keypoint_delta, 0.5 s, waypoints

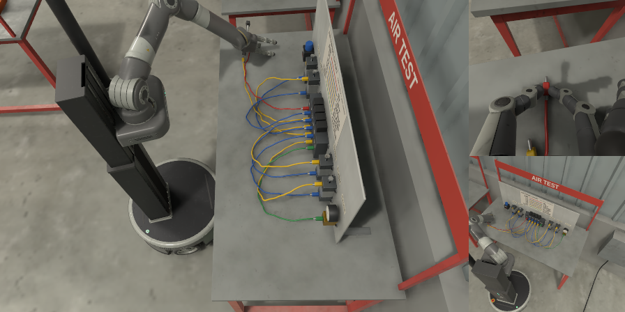R -20 1346 1457, 18 75 64, 96 0 -28, 7, tips 0 -17 175, 30 126 155, 0 12 177, -30 127 155. Base. Camera 1368, -7 87 49, 100 8 0

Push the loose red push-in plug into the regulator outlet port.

R502465494523500493509500493t500529485i500500500m500457472r500499501 B500500500
